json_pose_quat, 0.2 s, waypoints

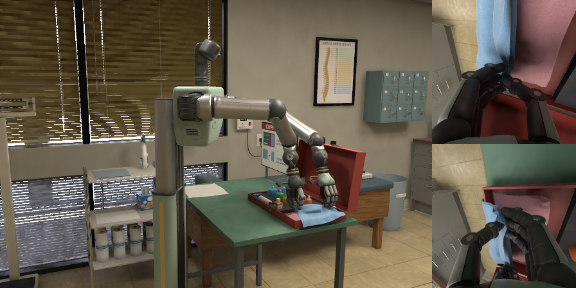R 529 -19 82, 19 -28 -94, -56 76 -34, 0, tips 0 -7 143, 23 4 145, 0 10 147, -23 4 144. L 671 84 76, 20 -27 -94, -55 77 -34, 0, tips 0 6 143, 23 -5 145, 0 -12 147, -23 -4 145. Base. Camera 519 -1671 631, -22 96 -15, 97 23 0
{"right": {"position": [0.529, -0.019, 0.082], "rotation": [0.048, -0.305, 0.937, -0.164], "gripper": 0.000, "thumb": [0.000, -0.007, 0.143], "index": [0.023, 0.004, 0.145], "middle": [0.000, 0.010, 0.147], "ring": [-0.023, 0.004, 0.144]}, "left": {"position": [0.671, 0.084, 0.076], "rotation": [0.055, -0.301, 0.938, -0.161], "gripper": 0.000, "thumb": [0.000, 0.006, 0.143], "index": [0.023, -0.005, 0.145], "middle": [0.000, -0.012, 0.147], "ring": [-0.023, -0.004, 0.145]}, "base": [0.000, 0.000, 0.000]}

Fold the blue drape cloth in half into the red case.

{"right": {"position": [0.526, -0.015, 0.079], "rotation": [0.048, -0.305, 0.937, -0.162], "thumb": [0.000, -0.002, 0.140], "middle": [0.000, 0.003, 0.144], "ring": [-0.023, 0.003, 0.145]}, "left": {"position": [0.668, 0.088, 0.073], "rotation": [0.053, -0.301, 0.939, -0.157], "thumb": [0.000, 0.000, 0.140], "index": [0.023, -0.003, 0.144], "middle": [0.000, -0.004, 0.145]}}
